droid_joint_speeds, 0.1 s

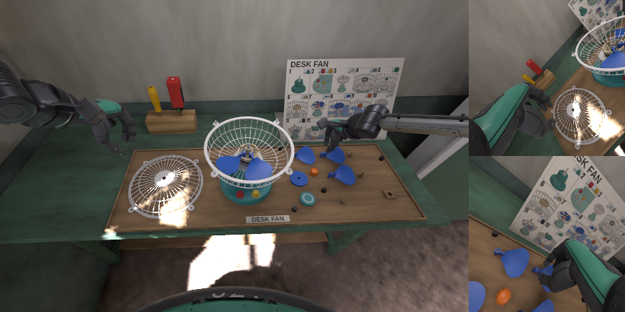R joints 92 54 -123 86 52 -34 65, 566 -320 912, -1 -1 -100, 100 -8 -1, 7, tips 15 31 124, 15 63 126, 6 44 75, -10 40 66, -21 39 59. L joints 64 86 -65 133 64 -60 40, 410 254 1090, 0 0 -100, -98 22 0, 23, tips 15 -28 124, 24 -66 125, 7 -65 126, -10 -40 66, -21 -39 60. Torso joints 373. Base. Head 0 49. Camera 88 0 1427, 64 0 -77, 0 -100 0

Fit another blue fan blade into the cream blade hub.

[-0.06, -0.09, -0.07, -0.25, 0.31, 0.22, -0.40, 0.93, 0.000, 0.000, 0.000, 0.000, 0.000, 0.000, 0.000, 0.000, 0.000, 0.000, 0.000, 0.000, 0.000, 0.000, 0.000, -0.01, 0.00, -0.01, 0.00, -0.01, 0.01, 0.00, 0.77, 0.000, 0.000, 0.000, 0.000, 0.000, 0.000, 0.000, 0.000, 0.000, 0.000, 0.000, 0.000, 0.000, 0.000, 0.000, 0.003, 0.000, 0.000, 0.00, 0.00, 0.00]
